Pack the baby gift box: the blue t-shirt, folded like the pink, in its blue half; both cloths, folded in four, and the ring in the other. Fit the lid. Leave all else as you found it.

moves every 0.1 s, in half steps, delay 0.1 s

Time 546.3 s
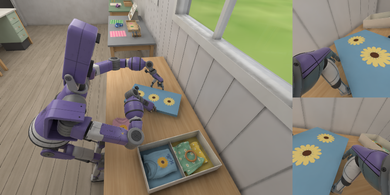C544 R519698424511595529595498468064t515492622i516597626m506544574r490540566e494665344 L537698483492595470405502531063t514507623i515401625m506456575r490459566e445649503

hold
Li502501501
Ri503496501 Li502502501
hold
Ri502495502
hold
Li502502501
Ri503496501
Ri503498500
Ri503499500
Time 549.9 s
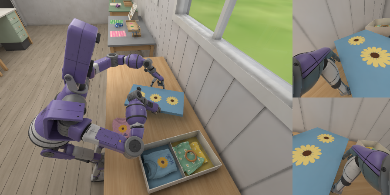C544 R525685409508595530598498480063t515492622i515597626m506544574r490540566e495658326 L537685470496595470402502520063t514507623i515402626m506456575r490459566e442642506

R527486446500484500500 L494484440498486500500
R529486444500482500500 L494486438500484500500
R529486442502482500500 L495486434500484500500e511482494
R529490442502482500500 L495490432498484500500
R529492442502482500500 L497490434498484500500
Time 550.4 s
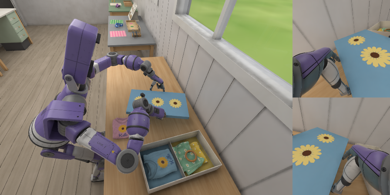C544 R532682394504595530600498494063t515492622i515597626m506544574r490540566e489653308 L535682456500595470400502506063t514507623i516402626m506456575r490459566e443640506

R529494442500484500500 L497492432498486500500
R529496444500484500500 L499492432500486500500
R527498444500486500500 L501494433500488500500
R525498446502488500500 L504496435500490498500
R523498447502488500500 L505498433498490498500
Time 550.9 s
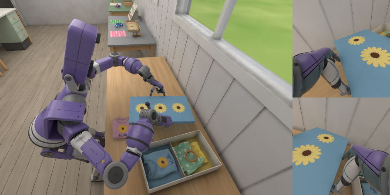C544 R539680378500595530600498507063t516492622i516597626m506544574r490540566e481650295 L535680440504595470400502492063t514507623i516402626m506456575r490459566e450639501

R523500445500488500500e474484469 L505498433498490500500e540498467
R523500447500490500500e476484473 L505498433498492500500e542494464
R522500449502490500500e479488477 L506498435500492498500
R521500447502490500500 L506500435500492500500
R521500447500490500500 L508496434500492500500i501499500
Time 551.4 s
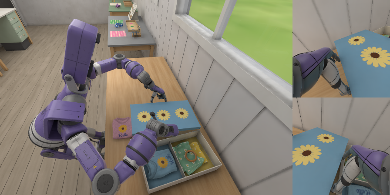C544 R546680362497595531599498515063t516492622i516597626m506544574r490540566e474647287 L536680424507595470401502484063t514507623i516402626m506456575r490459566e459639493

R522500449500490500500 L510496434498492498500
R523500447500492500500 L510498434498492498500
R521502447500492500500 L512498434500494500500
R521502447502492500500 L512498434500494500500e537494443
R519500447502494500500i502498501 L512498436e531492447
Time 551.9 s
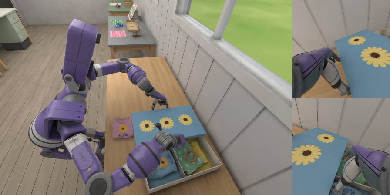C544 R552680347495595530598498522063t516492622i516597626m506544574r490540566e470645283 L538680408508595471403502477063t514507623i516402626m506456575r490459566e469640481

R517500447500494500500 L514498436498496498500i501498499
R518502449 L514498436498496498500
R520502449500496500500i502499500 L516498435500496498500
R519502447500496500500 L516500435500496500500
R517504445500496500500i502500500 L516500435i501499500
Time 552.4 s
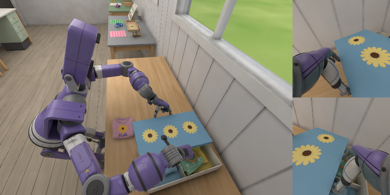C544 R557680332494595530597498525063t516492622i515597626m506544574r490540566e469645282 L541680393510595471403502474064t514507623i515401625m506456575r490459566e476639467

R517506447500496500500 L516502437i501500501e518496439
R518506451500496502500 L516502439500496498500i501501501e516494437
R516506454 L515502444i501502501e511498444
R514506456502496500500 L515504446e509502444
R513506460 L514504450i502500500e506502451
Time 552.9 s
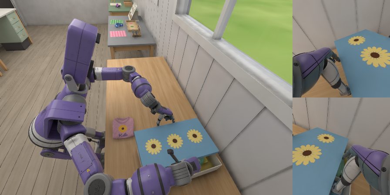C544 R562681318493595530596498528063t516492622i515598626m506544574r490540566e470645283 L544681378510595472404502472063t514508623i515402626m506456575r490459566e480639452

R512506466 L512502456i502499499e504502455
R511506472 L511502462498498498500i502498499e504500457
R509504475 L509502464
R505504479 L508500469i501499500
R504504485 L507500475i501500500
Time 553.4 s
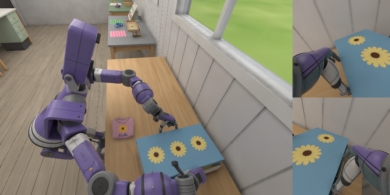C544 R566682307493595531596498528063t516492622i515598626m506544574r490540566e473645286 L547683367511595471404502471064t514508623i516402625m506456575r490459566e481639441

R503504490 L507500479
R503502494i503498501 L506500485i501501501
L503498490i501502501
hold
hold
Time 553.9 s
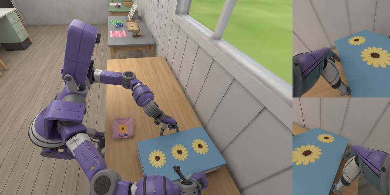C544 R567683304493595531596498528063t516492622i516597626m506544574r490540566e474645287 L549683364511595471404502471063t514508623i516402626m506456575r490459566e481640436

Ri502499500 Li501501500
Ri502500500
hold
hold
hold
R499500506500498500500 Li501502501
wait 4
Ri502499500 Li501501500
hold
Lt505499501i501500500
Ri502498501
hold
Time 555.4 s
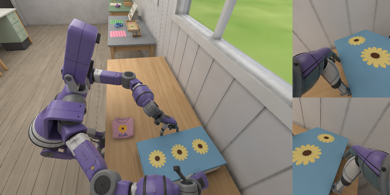C544 R567683304493595530596498529063t516492622i516598625m506544574r490540566e474645287 L549683363511595471404502471064t514509623i515403626m506456575r490459566e481640436

Ri502497501
Lt505500500
hold
hold
Li502500500
Lt505500500
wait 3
Li502501501
hold
Li501501500
hold
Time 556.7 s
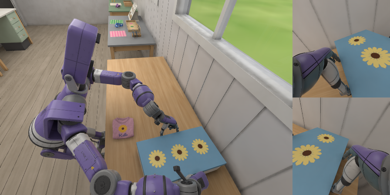C544 R567683304494595530596498528063t516492622i515597626m506544574r490540566e474645287 L549683364511595471404502471064t514508623i516403626m506456575r490459566e481640436

Li501500500
Ri503497501
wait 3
Li501500500
Ri502498501 Li501499500
hold
hold
Ri502498500
Ri502499500 Li502499500
Ri502500500
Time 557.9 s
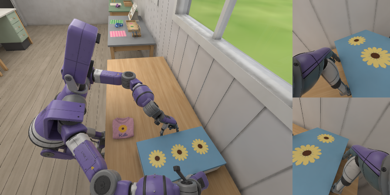C544 R567683304494595530596498528063t516492622i515596626m506544574r490540566e474645287 L549683363511595471404502471064t514509623i515403626m506456575r490459566e481640436

Li502498499
hold
hold
hold
Li501500501
Li501501501
